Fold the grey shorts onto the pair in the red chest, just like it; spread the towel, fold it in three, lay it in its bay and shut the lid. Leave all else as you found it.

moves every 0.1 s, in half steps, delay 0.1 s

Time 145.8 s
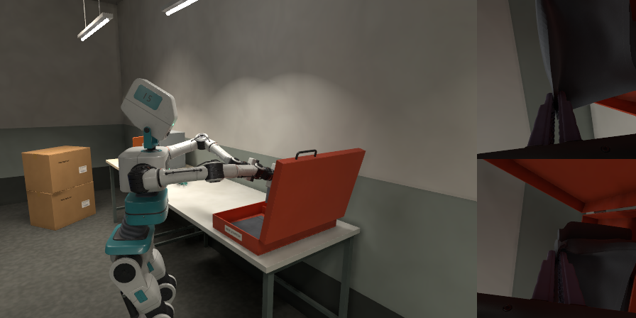C512 R580618653583536543470593479006e476582568 L551618693583536543471593478007e445568715

R472516478495500503500e504508460 L470516478497500506500
R473516481495500503500e503506466 L473516483497500504500
R477518483497500506500 L476520485497500504500
R480526486497500506500 L478526486497500506500e500498498
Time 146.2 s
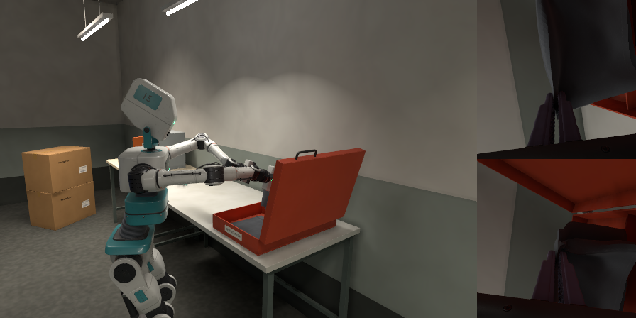C512 R574622649581540542467591476006e476583560 L545622689582540542468592476006e445569715

R482530486495500505500 L482530486495500505500
R484532487495500505500 L484530489495498505500
R486532487497500506500 L484532489497498507500
R484530489497500506500 L484530489497500506500
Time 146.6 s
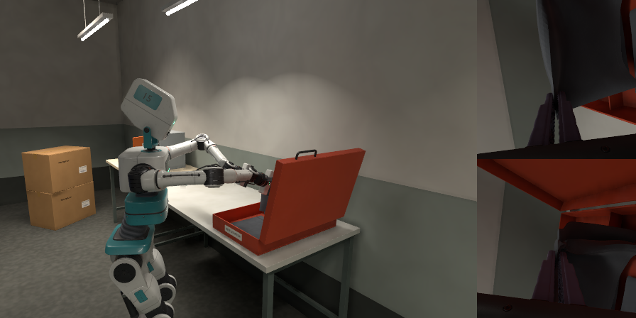C512 R571629646579545541463589473006e476585557 L541629686579545541463589473006e446570714

R484528489495502505500 L482528488497500506500
R482526486495502505500 L480528488497500506500
R481526484495500505500e497494483 L478526486495500505500
R479524482495500505500e499492485 L479522484495500505500
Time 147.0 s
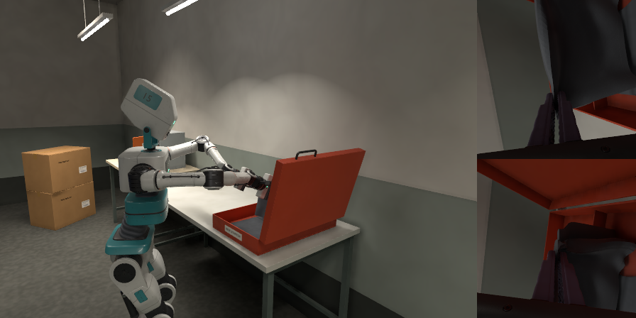C512 R566635643578549539460587471006e476585554 L537635683578549539460587471006e447572714

R477520483497500506500e500508482 L477520483497500506500
R477520481497500506500e499520475 L475520483497500506500
R475522481495500505500e498518477 L475520483497500506500
R475518481495500505500e498504481 L475520483497500506500
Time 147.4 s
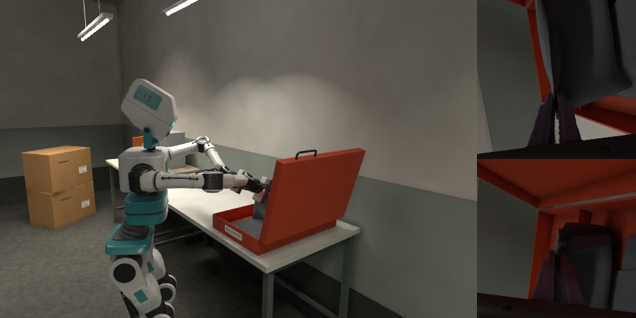C512 R561640639576554537456584468006e476588549 L532639679576553538457584468006e447573714

R475520483497500506500e496500479 L473522483497498506500
R477520483497500506500 L475520483497498506500
R477520481495500505500 L477518483495500505500
R475520481495500505500 L475520483495500505500
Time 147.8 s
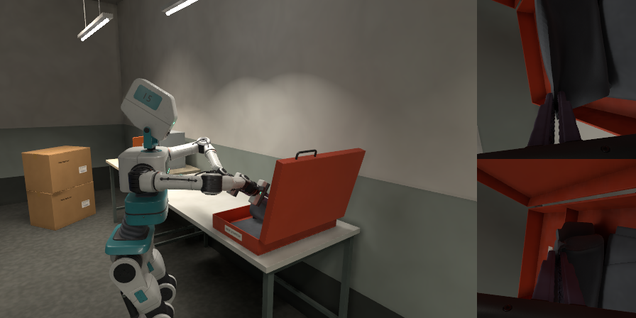C512 R556644635573558536453581466006e475588544 L526644675574557536454582466006e448575713

R475522483495500505500 L475520483497500507500
R477522481495500505500 L475522483497500507500
R477522483497500506500 L475522483497500506500
R477522483497502506500e496496487 L475520483495500505500
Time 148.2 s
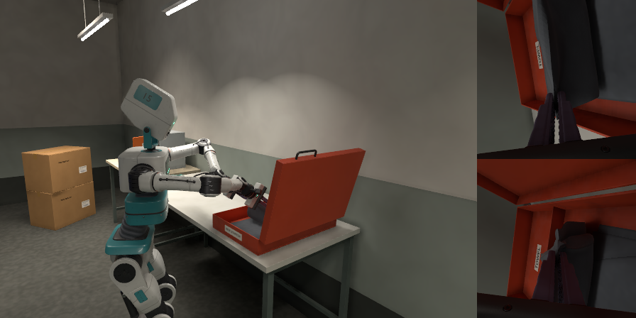C512 R550649631571562534450578463006e474589541 L521649671571562535450578463006e449577712

R477520481495502507500 L477520483495500505500
R477518483495500507500 L475522483497500507500
R477520483495500505500 L475522483497500507500
R481518484497500504500 L482514486
